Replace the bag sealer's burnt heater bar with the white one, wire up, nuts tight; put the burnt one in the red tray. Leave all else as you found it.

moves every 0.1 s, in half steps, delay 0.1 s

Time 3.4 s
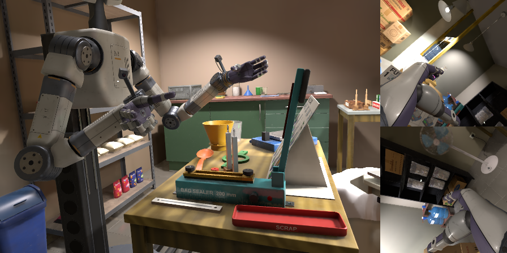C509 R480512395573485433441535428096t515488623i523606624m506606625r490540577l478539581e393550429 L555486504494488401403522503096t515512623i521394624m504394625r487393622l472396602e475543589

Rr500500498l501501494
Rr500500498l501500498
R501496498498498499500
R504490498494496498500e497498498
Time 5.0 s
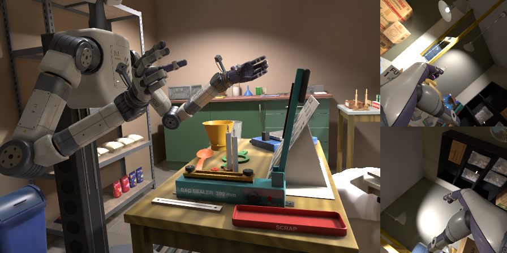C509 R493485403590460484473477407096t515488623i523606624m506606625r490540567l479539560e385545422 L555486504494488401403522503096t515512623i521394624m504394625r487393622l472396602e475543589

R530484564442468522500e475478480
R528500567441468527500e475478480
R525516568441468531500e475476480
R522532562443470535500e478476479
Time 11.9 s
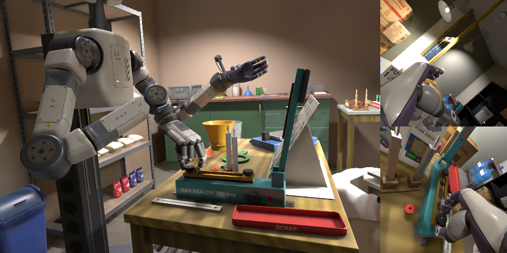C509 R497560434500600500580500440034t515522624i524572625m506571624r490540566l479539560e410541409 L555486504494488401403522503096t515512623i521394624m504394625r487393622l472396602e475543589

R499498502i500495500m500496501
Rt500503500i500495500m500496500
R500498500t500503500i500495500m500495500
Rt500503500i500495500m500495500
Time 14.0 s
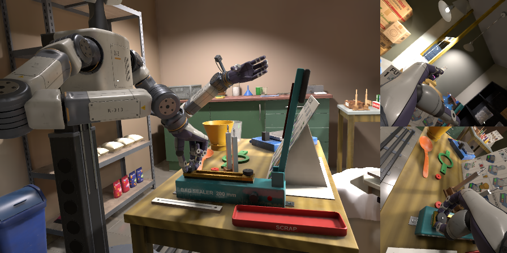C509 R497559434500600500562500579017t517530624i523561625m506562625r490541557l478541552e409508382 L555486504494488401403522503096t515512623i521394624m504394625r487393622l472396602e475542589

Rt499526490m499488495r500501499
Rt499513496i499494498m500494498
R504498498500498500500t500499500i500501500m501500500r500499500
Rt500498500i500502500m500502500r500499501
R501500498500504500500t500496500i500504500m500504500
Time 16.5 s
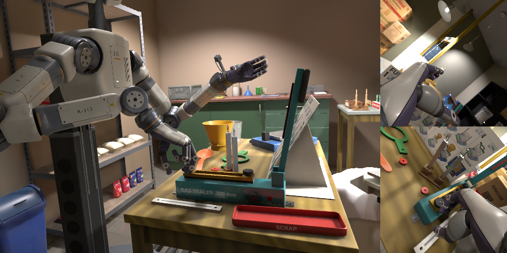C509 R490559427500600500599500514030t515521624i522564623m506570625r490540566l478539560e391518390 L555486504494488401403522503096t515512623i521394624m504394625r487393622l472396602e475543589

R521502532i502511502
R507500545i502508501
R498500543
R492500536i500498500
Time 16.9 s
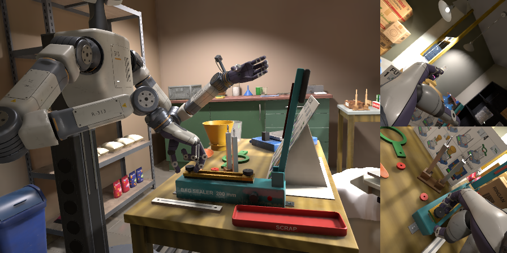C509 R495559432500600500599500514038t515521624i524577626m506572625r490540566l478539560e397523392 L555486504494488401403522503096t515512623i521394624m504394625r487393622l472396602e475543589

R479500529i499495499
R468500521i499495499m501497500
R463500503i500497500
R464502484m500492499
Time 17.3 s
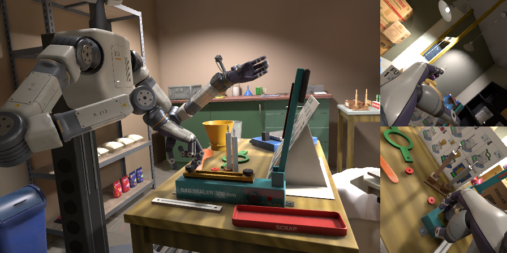C509 R491559439500600500599500514040t515521624i524574625m507578626r490540566l478539560e396525394 L555486504494488401403522503096t515512623i521394624m504394625r487393622l472396602e475543589

R477502466i500499500m498493499
R491502454m498493499
R504504446m497495499
R512506452m498502501
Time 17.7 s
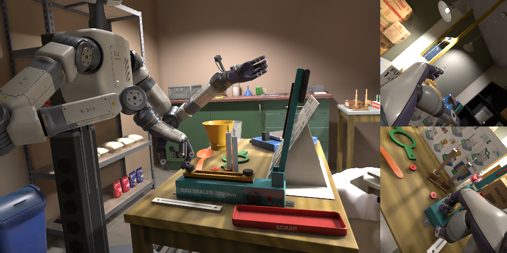C509 R486558435501600500599499515033t515521624i524572625m507567624r490540566l478539560e390519391 L555486504494487401403522503096t515512623i521394624m504394625r487393622l472396602e475543589

R524506463m498503501
R535504476i500507501m500504500
R538504495i501511502m501503500
R537504514i501514503m501502500
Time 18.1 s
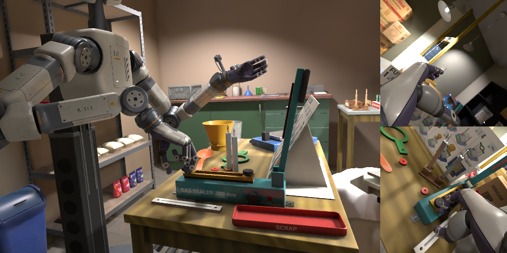C509 R490559427500600500599500514030t515521624i522562623m505570625r490540566l478539560e391516389 L555486504494488401403522503096t515512623i521394624m504394625r487393622l472396602e475543589

R524502532i502514502
R507500545i502511501
R497498542
R492500536i500497500
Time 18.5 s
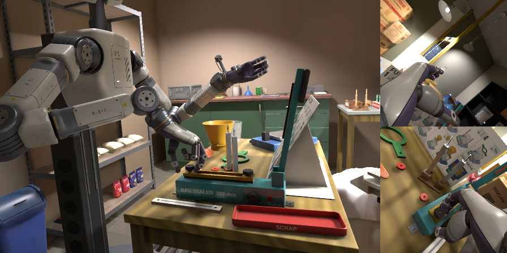C509 R495559433500600500599500514038t515521624i524578626m506572625r490540566l478539560e398522391 L555486504494488401403522503096t515512623i521394624m504394625r487393622l472396602e475543589

R479502529i500493500
R469500519
R464500502
R466502483m499494499
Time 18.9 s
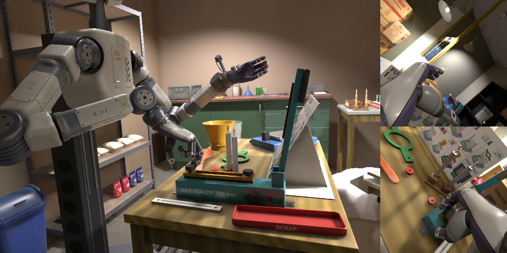C509 R491559439500600500599500514039t515521624i524573626m507577626r490540566l478539560e396524393 L555486504494488401403522503096t515512623i521394624m504394625r487393622l472396602e475543589

R478502465m499495499
R492502453
R507504446
R513506451m498505502
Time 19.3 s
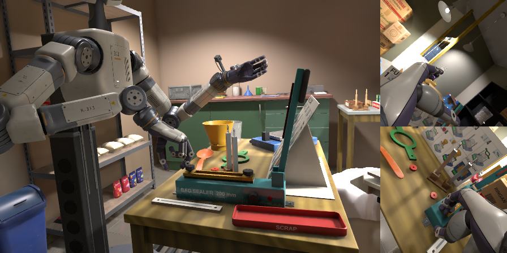C509 R486558435501600500599499515033t515521624i524572626m507565623r490540566l478539560e390518390 L555486504494487401403522503096t515512623i521394624m504394625r487393622l472396602e475543589

R522506462m499506502
R533504475i500507501
R540504496i500510501m501502500
R537504514i501512501m501501500
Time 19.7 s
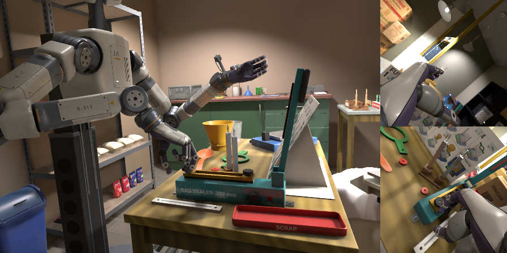C509 R490558427500600500599499514031t515521624i523564624m505571625r490540566l478539560e391515388 L555486504494488401403522503096t515512623i521394624m504394625r487393622l472396602e475543589

R524502532i502510501
R508500540i502505501
R496498539i501501501
R490500535i500497500
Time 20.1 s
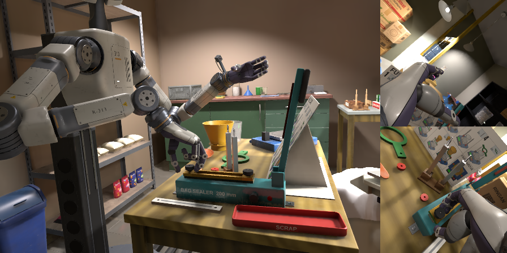C509 R495559434500600500599500514038t515521624i524577626m506572625r490540566l478539560e398522391 L555486504494487401403522503096t515512623i521394624m504394625r487393622l472396602e475543589

R481500530i499495499
R470500521
R464500502i500498500m500495499
R467500481m499495499
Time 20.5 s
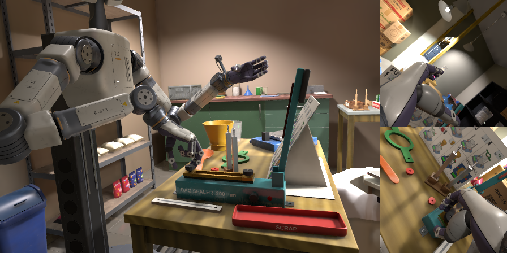C509 R491559439500600500599500514038t515521624i524573625m507576626r490540566l478539560e397523392 L555486504494488401403522503096t515512623i521394624m504394625r487393622l472396602e475543589

R478502465m499495499
R492502453
R505504445
R512506452m498505502
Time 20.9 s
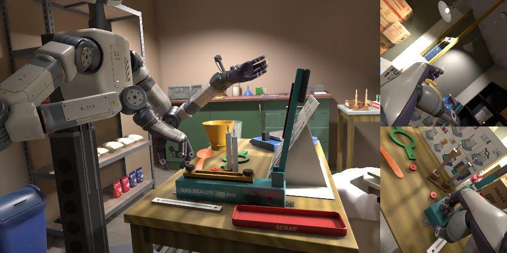C509 R486558435501600500599499515033t515521624i524572625m507565623r490540566l478539560e390516389 L555486504494487401403522503096t515512623i521394624m504394625r487393622l472396602e475543589

R524506463m499506502
R534504477i500506501
R538502495i500510501m501502500
R536504516i501512502m501501500
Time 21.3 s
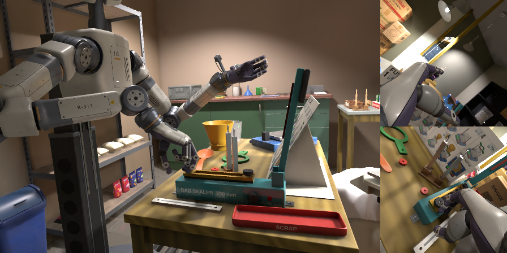C509 R490558427500600500599500514031t515521624i523564624m505571625r490540566l478539560e392513387 L555486504494488401403522503096t515512623i521394624m504394625r487393622l472396602e475543589

R524502532i502511502
R509500539i502505501
R509498526i501501500
R515498511i500496499
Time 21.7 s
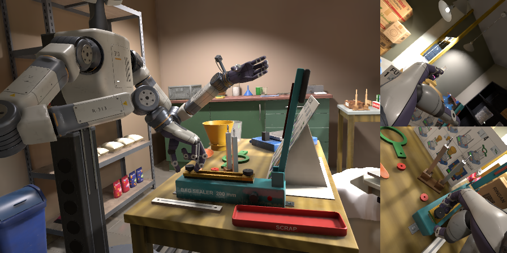C509 R495559433500600500599500514038t515521624i524577626m506572625r490540566l478539560e399521390 L555486504494487401403522503096t515512623i521394624m504394625r487393622l472396602e475543589

R514500501i499495499
hold
hold
hold
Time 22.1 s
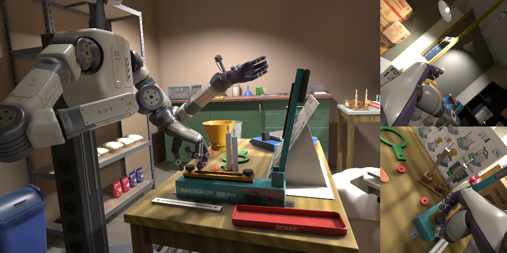C509 R497559434500600500599500514036t515521624i524573625m506572625r490540566l478539560e401522390 L555486504494488401403522503096t515512623i521394624m504394625r487393622l472396602e475543589

R500500500
Rt500504500i500496500m500496500
Rm500495500
Rt500504500i500496500m500495500
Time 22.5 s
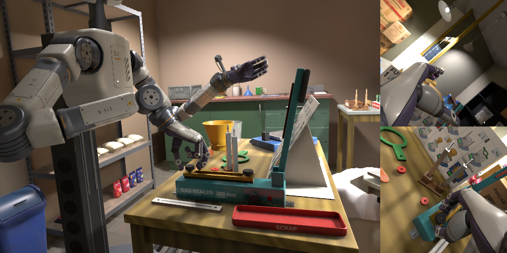C509 R497559434500600500599500514032t515523624i523570625m506570625r490540566l478539560e401522390 L555486504494488401403522503096t515512623i521394624m504394625r487393622l472396602e475543589

Rt500504500i500496500m500495500
Ri500496500m500495500
Rt500503500i500496500m500495500
Rt500499500i500496500m500495500
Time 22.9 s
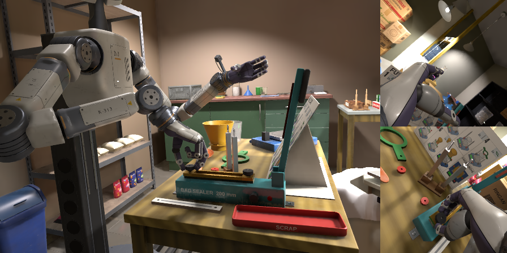C509 R497559434500600500599500514023t515527624i523565625m506564625r490540566l478539560e401522390 L555486504494488401403522503096t515512623i521394624m504394625r487393622l472396602e475543589

Ri500496500m500499500
Rt500505499i500499500m500499499
Rt501512497i500498499m500497498r500501498l500501498
R500500500500496500500t501516496i499496498m500494497r500500497l501500497
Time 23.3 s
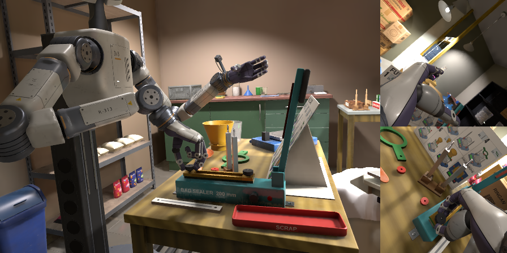C509 R497559434500600500599500514022t515526624i524563626m506562625r490540566l478539560e401522390 L555486504494488401403522503096t515512623i521394624m504394625r487393622l472396602e475543589

R500500500500472500500i499494498l501501497
R500500500500446500500m499493498r500500497l501501497
R500496500500456500500r500500497
R500490500500480500500r500500497l500500498
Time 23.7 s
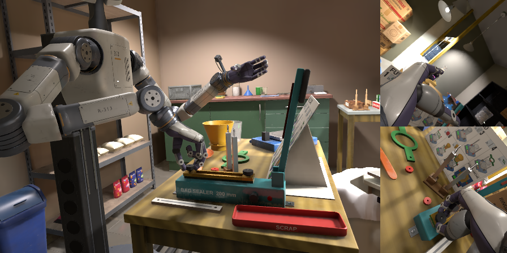C509 R497559434500600500593500537019t515529624i524564625m506562625r490540562l479540556e402515386 L555486504494488401403522503096t515512623i521394624m504394625r487393622l472396602e475543589

R500486500r500500497l500500498
R500482500
R500478500t502513497r500501497l500501498
R499476502500502500500
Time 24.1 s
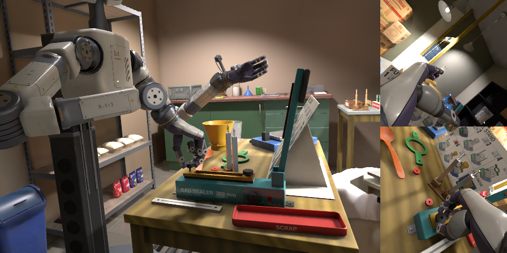C509 R497556434500600500591500541019t515529624i524564625m506562625r491540559l479540553e403513385 L555486504494488401403522503096t515512623i521394624m504394625r487393622l472396602e475543589

R493480513500508500500
R487488528500516500500i499493498r499501499l500501499
R486498544500526500500
R489506553500534500500
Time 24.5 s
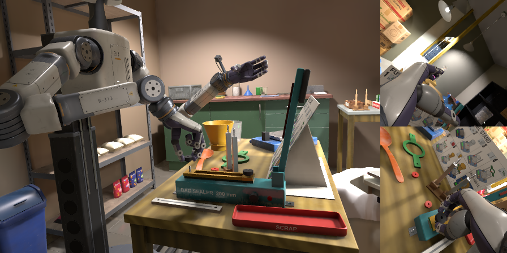C509 R495552437500600500594500534019t516529624i524564625m506561625r490541557l478542552e403516386 L555486504494488401403522503096t515512623i521394624m504394625r487393622l472396602e475543589

R498516558500538500500r500502499
R511526557500538500500
R518534557500538500500
R521536557500538500500
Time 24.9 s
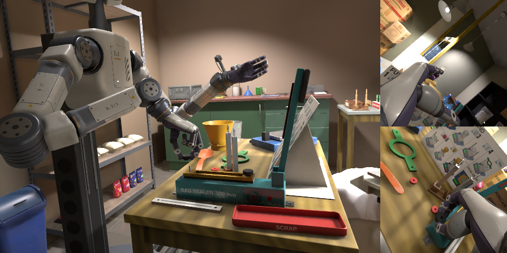C509 R495556449500600500600500507019t516529624i524564625m506561625r490543556l478542551e410534400 L555486504494488401403522503096t515512623i521394624m504394625r487393622l472396602e475543589

R517542549498536499500
R513548537498536499500
R506556522500536500500
R503560510500534500500
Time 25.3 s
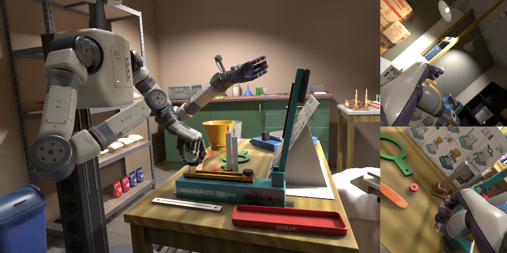C509 R498564458500600500599500484019t516529624i524564625m506561625r490543556l478542551e413543412 L555486504494488401403522503096t515512623i521394624m504394625r487393622l472396602e475543589

R500554503500524500500
R500544500498516499500
R500530500
R500518500500502500500
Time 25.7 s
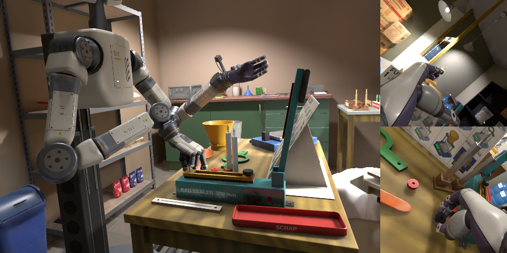C509 R499575459500600500594500465019t516529624i524564625m506561625r490543556l478542551e410548420 L555486504494488401403522503096t515512623i521394624m504394625r487393622l472396602e475543589

hold
hold
Rt500510497i499495498m500495498
Rt500504499i500498499m500498499
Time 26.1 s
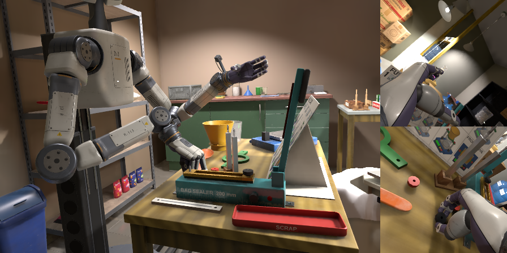C509 R499577459500600500593500465019t516529624i524564625m506561625r490543556l478542551e409549421 L555486504494488401403522503096t515512623i521394624m504394625r487393622l472396602e475543589

R500500500500498500500t500499500i500501500m500501500
Rt500497500i500503500m500503500
R500494500t500495500i500505500m500505500
R500488500500502500500t500493500i500508500m500510500r500499502l500500502
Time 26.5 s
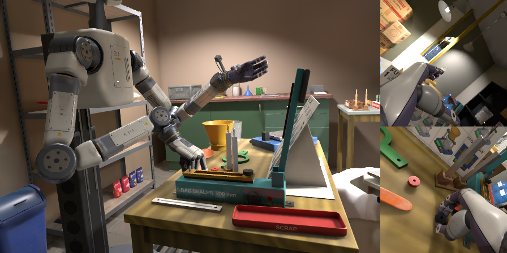C509 R499577459500600500594500465022t516527624i524565625m506563625r490543556l478542551e409549420 L555486504494488401403522503096t515512623i521394624m504394625r487393622l472396602e475543589

R500470500t500496500i500505500m500508500r500498506l501498505
R500460500r500498504l500499503
R500470500r500497504l501498505
Rr500498504l500499504
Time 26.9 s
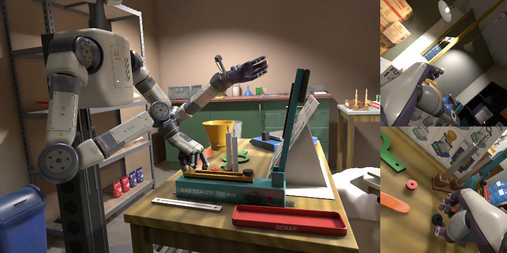C509 R499572459501600500593500464036t515521624i524572625m506572625r490541560l478541555e411549421 L555486504494488401403522503096t515512623i521394624m504394625r487393622l472396602e475543589

R500498500l501499503
hold
R500496500r500501502l500500501
R500474500500504500500
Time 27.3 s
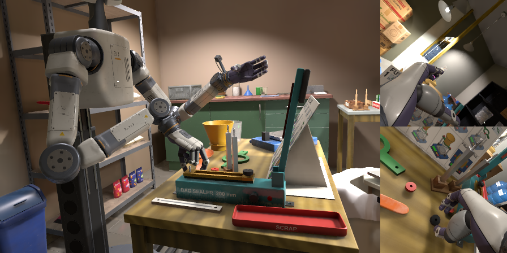C509 R499570459500600500593500465036t515521624i524572625m506572625r490539564l479539559e412549421 L555486504494488401403522503096t515512623i521394624m504394625r487393622l472396602e475543589

R500450497500506500500
R500434483500508500500
R497430466499510502500
R496442438499510502500
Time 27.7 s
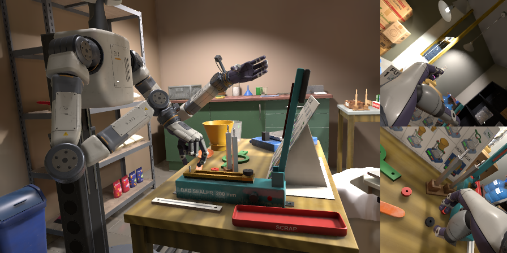C509 R499562458500600500592500461036t515521624i524572625m506573625r490540566l478539560e416549421 L555486504494488401403522503096t515512623i521394624m504394625r487393622l472396602e475543589

R496460416500510500500
R508476407500510500500e486472451
R523484413500510500500e498474459
R552492424500512500500
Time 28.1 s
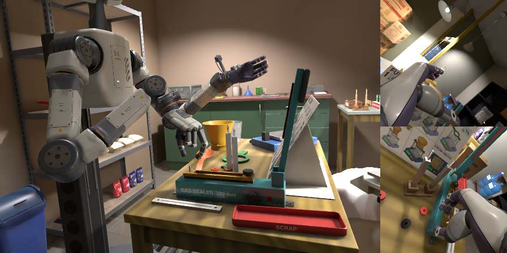C509 R499552443500600500589500454036t515521624i524572625m506573625r490540566l478539560e416545414 L555486504494488401403522503096t515512623i521394624m504394625r487393622l472396602e475543589

R576496439500512500500
R593500449500512500500
R598502452498510499500
R599504455498510499500
